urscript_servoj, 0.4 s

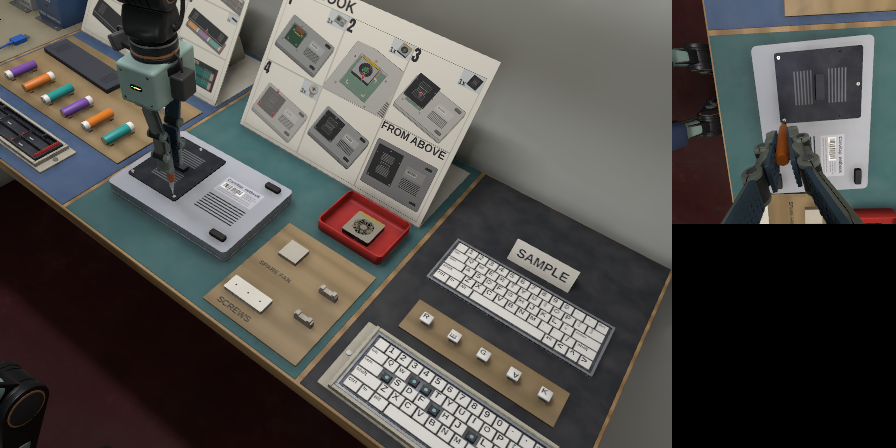R joints 33 33 39 114 -30 44 -79, 463 -15 116, -2 -1 -100, 98 22 -2, 11. Torso joints 371. Base. Camera 21 -596 739, 59 35 -73, 59 -80 9
servoj([0.5800, 0.5733, 0.6804, 1.9964, -0.5253, 0.7750, -1.3730])
rq_move(234)
set_torso([0.371])
set_base([0.000, 0.000, 0.0000])

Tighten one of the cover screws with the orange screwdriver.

servoj([0.7197, 0.6520, 0.8796, 2.0023, -0.7108, 0.8354, -2.1500])
rq_move(244)
set_base([0.000, 0.000, 0.0001])
